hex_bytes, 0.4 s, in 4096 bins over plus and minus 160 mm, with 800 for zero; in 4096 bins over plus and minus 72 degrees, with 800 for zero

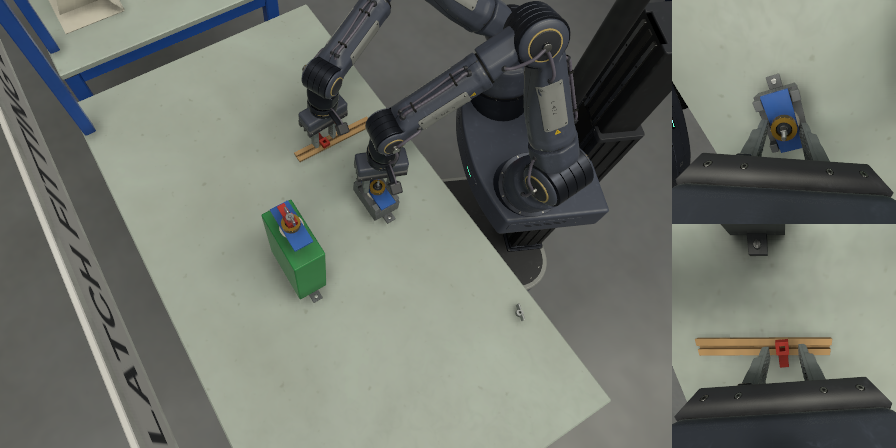R -23 1118 743, 0 100 0, -81 0 -58, 40. L 105 1089 591, 0 100 0, -99 0 -17, 45. Base. Camera 1158, 1 91 41, 100 -1 0

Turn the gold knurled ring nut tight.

7FB7FE800800800800A1E8008008007FD7FF311C2C800800800
